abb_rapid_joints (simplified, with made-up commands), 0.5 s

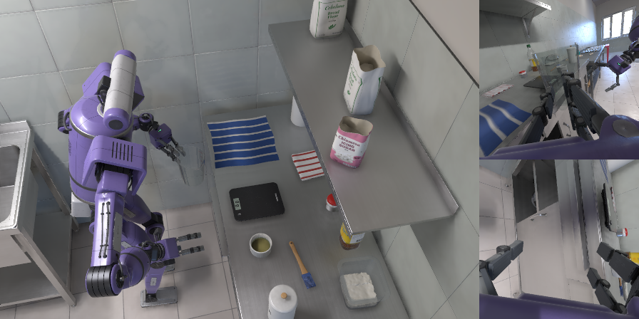R joints -13 79 -52 127 -75 -35 -119, 243 -256 820, 73 35 -58, 68 -29 67, 128. L joints -31 23 4 132 -68 54 -93, 250 110 983, 52 -85 -7, -85 -53 0, 21. Torso joints 511. Camera 286 -1210 2506, 11 63 -77, 98 -19 -1
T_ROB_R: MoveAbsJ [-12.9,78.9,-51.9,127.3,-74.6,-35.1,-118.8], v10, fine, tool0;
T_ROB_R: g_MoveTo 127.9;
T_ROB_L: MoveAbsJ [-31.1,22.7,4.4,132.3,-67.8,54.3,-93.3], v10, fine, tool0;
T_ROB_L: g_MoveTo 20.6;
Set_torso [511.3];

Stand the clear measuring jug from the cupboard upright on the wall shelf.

T_ROB_R: MoveAbsJ [-12.9,78.9,-51.9,127.1,-74.6,-35.0,-118.8], v10, fine, tool0;
T_ROB_L: MoveAbsJ [-13.4,28.0,-2.7,138.6,-86.2,42.2,-64.8], v300, fine, tool0;
T_ROB_L: g_MoveTo 0.0;
